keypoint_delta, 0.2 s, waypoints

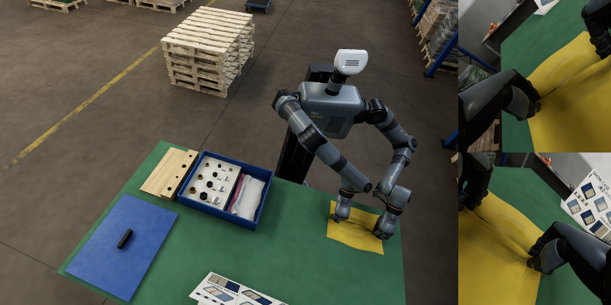R 577 1128 553, -1 100 -2, -35 -2 -94, 0, tips 16 32 124, 23 47 124, 6 49 124, -13 47 121. L 740 1129 491, 1 100 5, 36 -5 93, 0, tips 18 -41 121, 24 -58 124, 6 -56 124, -13 -53 121. Base. Camera 1985, 2 76 65, 100 -3 0

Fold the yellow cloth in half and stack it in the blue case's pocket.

R500502500501501503498501495t501512497i500496498m500498499r499500500 L500502500504500506501501497t500497499i500505499m500501500r500500500 B500500500
